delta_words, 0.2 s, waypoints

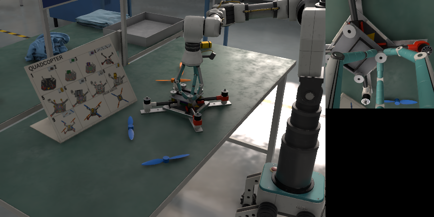R 112 731 1413, 0 100 0, -37 0 -93, 17, tips 0 -12 199, 13 8 199, -15 10 199. Base. Camera 817, 0 49 87, 100 0 0

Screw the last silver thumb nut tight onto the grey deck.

R right 1 down 1 near 2 cw 37 close 15t499512496i479492492m523487490 B500500500
